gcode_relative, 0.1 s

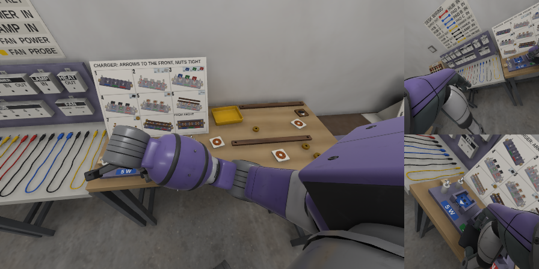R 440 -18 61, -16 -3 -99, 98 -14 -15, 28, tips 16 18 108, 16 77 108, 7 45 63, -10 43 56. L 240 360 378, 0 0 -100, -100 0 0, 96, tips 15 12 123, 21 -106 124, 4 -106 125, -13 -107 122. Base. Head -32 49. Camera 149 -41 502, 56 -35 -75, -53 -85 0

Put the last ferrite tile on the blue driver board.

T1 G91 G1 X20.9 Y8.9 Z1.4 A-0.7 B0.5 C-3.4 S12.6
